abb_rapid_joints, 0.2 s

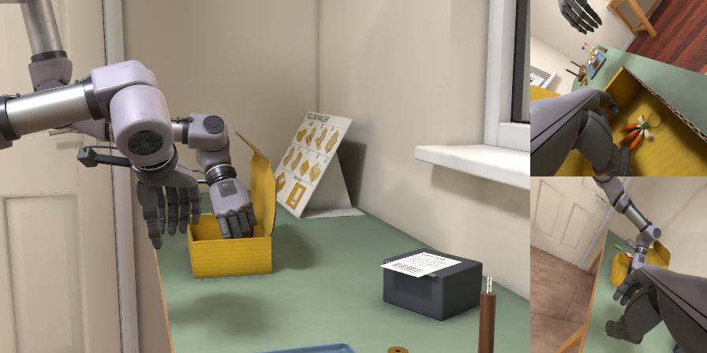R joints -14 8 116 52 -90 -72, 316 -168 946, 2 15 -99, 17 97 15, 35, tips 15 22 124, 23 72 125, 5 72 125, -13 72 122, -34 73 109. L joints 4 -6 80 32 -71 -99, 438 127 836, 25 2 -97, -7 100 0, 35, tips 15 -14 110, 24 -84 113, 5 -43 74, -11 -40 66, -27 -38 59. Torso joints 725. Base. Camera 400 -1099 1180, 8 98 -16, 100 -8 -1
T_ROB_R: MoveAbsJ [-13.6,8.1,116.2,52.1,-89.5,-71.6], vmax, fine, tool0;
T_ROB_R: g_MoveTo 35.4;
T_ROB_R: Set_thumb [15.0,21.8,124.2];
T_ROB_R: Set_index [22.7,72.2,125.4];
T_ROB_R: Set_middle [5.0,72.2,125.1];
T_ROB_R: Set_ring [-13.0,72.2,121.9];
T_ROB_R: Set_little [-33.5,73.1,109.4];
T_ROB_L: MoveAbsJ [4.1,-5.8,80.1,32.4,-70.6,-98.5], vmax, fine, tool0;
T_ROB_L: g_MoveTo 34.9;
T_ROB_L: Set_thumb [15.3,-13.7,110.2];
T_ROB_L: Set_index [24.2,-83.8,113.2];
T_ROB_L: Set_middle [5.0,-43.3,74.0];
T_ROB_L: Set_ring [-11.3,-39.9,65.7];
T_ROB_L: Set_little [-27.0,-37.6,59.2];
Set_torso [725.0];
Set_base [0.0,0.0,0.0];

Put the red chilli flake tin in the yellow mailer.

T_ROB_R: MoveAbsJ [-13.5,8.0,116.2,52.0,-89.5,-71.7], vmax, fine, tool0;
T_ROB_R: g_MoveTo 35.3;
T_ROB_R: Set_thumb [15.0,21.7,124.2];
T_ROB_R: Set_index [22.7,72.3,125.4];
T_ROB_R: Set_middle [5.0,72.1,125.5];
T_ROB_R: Set_ring [-12.8,72.4,122.0];
T_ROB_R: Set_little [-33.9,73.2,109.4];
T_ROB_L: MoveAbsJ [-0.5,-7.2,93.5,30.0,-75.7,-96.2], vmax, fine, tool0;
T_ROB_L: g_MoveTo 31.4;
T_ROB_L: Set_thumb [15.3,-14.7,110.2];
T_ROB_L: Set_index [24.2,-79.3,111.7];
T_ROB_L: Set_middle [5.0,-43.3,73.9];
T_ROB_L: Set_ring [-11.5,-39.9,65.8];
T_ROB_L: Set_little [-27.3,-37.3,58.7];
